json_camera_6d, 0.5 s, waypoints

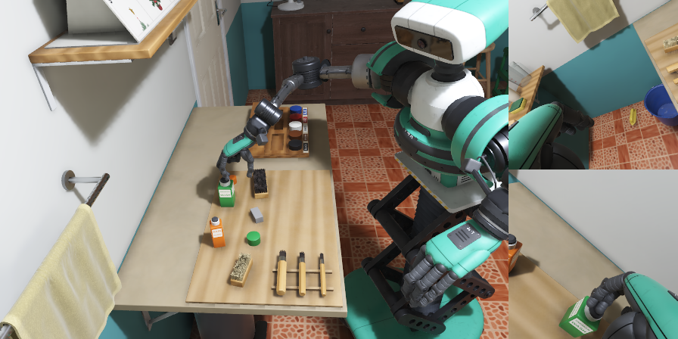R -49 14 1237, 8 81 58, -100 5 7, 51, tips 15 14 125, 24 80 125, 6 80 125, -10 41 66, -21 40 60. L 318 194 712, 8 81 58, 97 -20 15, 96, tips 15 12 123, 21 -101 126, 4 -106 126, -12 -107 122, -28 -104 102. Base. Camera 857, -8 -81 -58
{"right": {"position": [-0.049, 0.014, 1.237], "rotation": [-0.026, 0.582, -0.813, -0.996, 0.051, 0.069], "gripper": 0.051, "thumb": [0.015, 0.014, 0.125], "index": [0.024, 0.080, 0.125], "middle": [0.006, 0.080, 0.125], "ring": [-0.010, 0.041, 0.066], "little": [-0.021, 0.040, 0.060]}, "left": {"position": [0.318, 0.194, 0.712], "rotation": [-0.237, -0.553, 0.799, 0.968, -0.199, 0.149], "gripper": 0.096, "thumb": [0.015, 0.012, 0.123], "index": [0.021, -0.101, 0.126], "middle": [0.004, -0.106, 0.126], "ring": [-0.012, -0.107, 0.122], "little": [-0.028, -0.104, 0.102]}, "base": [0.000, 0.000, 0.000]}

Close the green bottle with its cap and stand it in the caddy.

{"right": {"position": [-0.006, 0.170, 1.154], "rotation": [-0.220, 0.583, -0.782, -0.972, -0.065, 0.225], "gripper": 0.052, "thumb": [0.016, 0.014, 0.125], "index": [0.024, 0.080, 0.125], "middle": [0.006, 0.080, 0.126], "ring": [-0.010, 0.041, 0.066], "little": [-0.021, 0.040, 0.060]}, "left": {"position": [0.318, 0.194, 0.712], "rotation": [-0.237, -0.553, 0.799, 0.969, -0.199, 0.150], "gripper": 0.096, "thumb": [0.015, 0.012, 0.123], "index": [0.021, -0.105, 0.124], "middle": [0.004, -0.106, 0.126], "ring": [-0.012, -0.107, 0.122], "little": [-0.028, -0.104, 0.102]}, "base": [0.000, 0.000, 0.000]}
